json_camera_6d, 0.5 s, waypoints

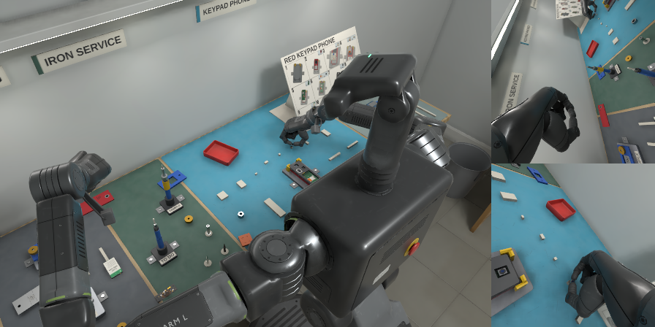R 174 -69 1373, -1 70 71, -93 -27 25, 0, tips 17 35 106, 19 55 108, 6 44 69, -10 40 61, -21 40 55. L -367 54 862, -50 38 78, -45 65 -61, 0, tips 17 -39 106, 20 -51 107, 6 -44 68, -10 -42 60, -22 -40 55. Base. Camera 1743, 1 -70 -71
{"right": {"position": [0.174, -0.069, 1.373], "rotation": [-0.369, 0.657, -0.658, -0.929, -0.269, 0.252], "gripper": 0.000, "thumb": [0.017, 0.035, 0.106], "index": [0.019, 0.055, 0.108], "middle": [0.006, 0.044, 0.069], "ring": [-0.010, 0.040, 0.061], "little": [-0.021, 0.040, 0.055]}, "left": {"position": [-0.367, 0.054, 0.862], "rotation": [0.741, 0.655, 0.152, -0.451, 0.652, -0.610], "gripper": 0.000, "thumb": [0.017, -0.039, 0.106], "index": [0.020, -0.051, 0.107], "middle": [0.006, -0.044, 0.068], "ring": [-0.010, -0.042, 0.060], "little": [-0.022, -0.040, 0.055]}, "base": [0.000, 0.000, 0.000]}

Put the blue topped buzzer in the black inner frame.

{"right": {"position": [0.173, -0.086, 1.355], "rotation": [-0.369, 0.657, -0.658, -0.930, -0.269, 0.252], "gripper": 0.000, "thumb": [0.018, 0.038, 0.105], "index": [0.019, 0.053, 0.107], "middle": [0.006, 0.044, 0.067], "ring": [-0.010, 0.041, 0.060], "little": [-0.021, 0.040, 0.055]}, "left": {"position": [-0.367, 0.054, 0.862], "rotation": [0.741, 0.654, 0.151, -0.451, 0.652, -0.610], "gripper": 0.000, "thumb": [0.017, -0.040, 0.105], "index": [0.020, -0.050, 0.106], "middle": [0.006, -0.044, 0.068], "ring": [-0.010, -0.041, 0.060], "little": [-0.021, -0.040, 0.054]}, "base": [0.000, 0.000, 0.000]}
